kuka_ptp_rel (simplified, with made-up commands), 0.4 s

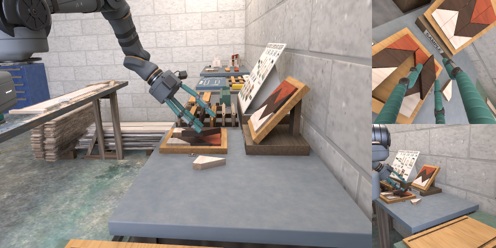R joints -8 -48 68 80 -83 59 -155, 644 280 86, 64 -34 -69, 67 -21 71, 65. Torso joints 861. Base. Camera 385 -559 338, 22 93 -28, 97 -25 -4

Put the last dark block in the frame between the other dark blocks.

PTP_REL {A1 -8.06, A2 6.19, A3 3.54, A4 -7.82, A5 3.38, A6 3.12, A7 -6.62}
GRIP(61.9)
